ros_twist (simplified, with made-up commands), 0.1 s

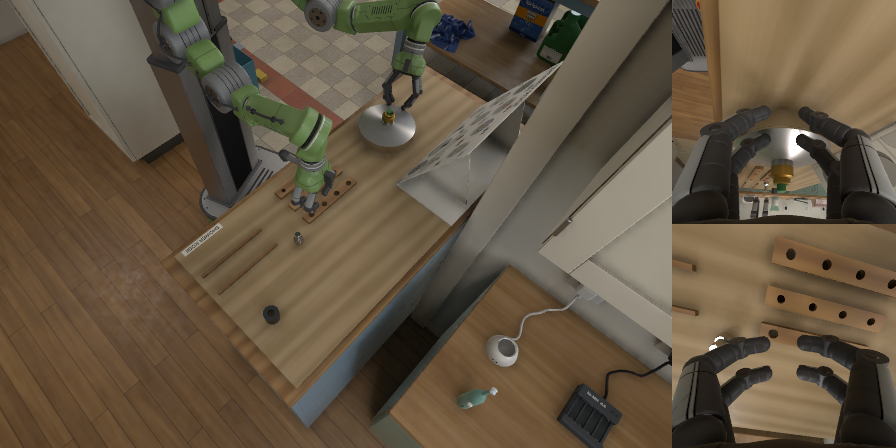R 481 -351 958, 0 1 -100, 9 100 1, 26, tips 18 -21 131, 18 21 131, -18 21 130, -18 -21 130. L 557 90 930, 0 -43 -90, 100 0 0, 30, tips 18 23 146, 18 -23 147, -18 -23 147, -18 23 147. Base. Camera 747 -858 1835, -18 46 -87, 92 40 2

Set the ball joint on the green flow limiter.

right_twist: {linear: {x: -0.047, y: -0.233, z: -0.027}, angular: {x: 0.00, y: 0.01, z: -0.18}}
right_gripper: {position: 0.026}
right_thumb: {thumb_x: 0.000, thumb_y: 0.000, thumb_z: 0.000}
right_index: {index_x: 0.000, index_y: 0.000, index_z: 0.000}
right_middle: {middle_x: 0.000, middle_y: 0.000, middle_z: 0.000}
right_ring: {ring_x: 0.000, ring_y: 0.000, ring_z: 0.000}
left_twist: {linear: {x: 0.000, y: -0.003, z: 0.000}, angular: {x: 0.00, y: 0.00, z: 0.00}}
left_gripper: {position: 0.031}
left_thumb: {thumb_x: 0.000, thumb_y: 0.000, thumb_z: 0.000}
left_index: {index_x: 0.000, index_y: 0.000, index_z: 0.000}
left_middle: {middle_x: 0.000, middle_y: 0.000, middle_z: 0.000}
left_ring: {ring_x: 0.000, ring_y: 0.000, ring_z: 0.000}
cmd_vel: {linear: {x: 0.000, y: 0.000}, angular: {z: 0.00}}
